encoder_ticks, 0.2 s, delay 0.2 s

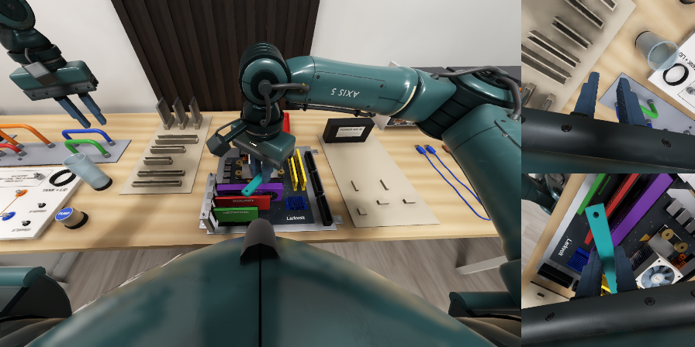R joints 91 17 -81 110 -85 98 -49, 354 -3 129, 0 0 -100, 62 79 0, 17. L joints 119 61 -112 81 103 -96 43, 487 418 182, 0 0 -100, -42 91 0, 24. Torso joints 286. Base. Head 0 50. Camera 106 0 429, 64 0 -77, 0 -100 0
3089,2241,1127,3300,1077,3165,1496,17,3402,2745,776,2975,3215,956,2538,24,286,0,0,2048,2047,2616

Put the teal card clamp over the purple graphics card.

3093,2124,1124,3224,1071,3166,1343,0,3402,2745,776,2975,3215,956,2538,24,286,0,0,2048,2047,2616
